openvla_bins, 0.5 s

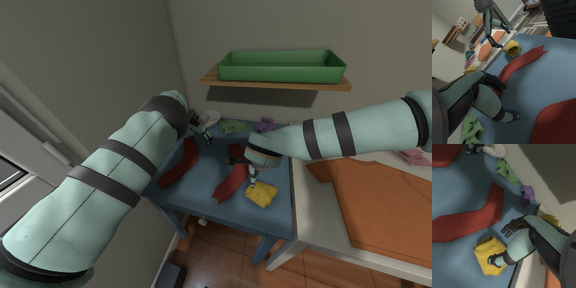R 126 111 481, 1 86 51, 32 -49 81, 53, tips 12 6 105, 18 72 105, 3 72 106. L -65 -5 621, 7 73 68, -95 -16 28, 52, tips 13 -7 105, 18 -71 105, 3 -72 105. Base. Head 17 29. Camera 1259, -8 -73 -68

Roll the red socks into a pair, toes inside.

84 134 127 141 86 84 165 129 129 128 128 128 128 128 128 128 117 114 137 125 83 85 135 128 122 128 128 133 128 128 131 128 128 128 128 128 128
